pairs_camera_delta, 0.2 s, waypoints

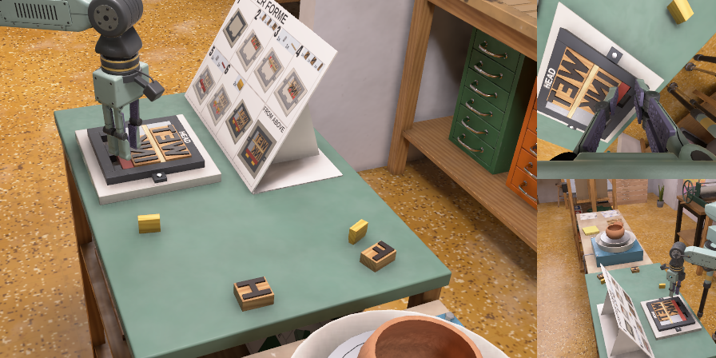R -254 -65 1206, -5 83 56, -54 45 -71, 26. Base. Camera 713, 4 -83 -55

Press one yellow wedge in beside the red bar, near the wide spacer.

position x=+19 y=+27 z=-39 rotation rx=+0.1 ry=-12.2 rz=-8.5 | base forward=+0 left=+0 turn_left=+0.0
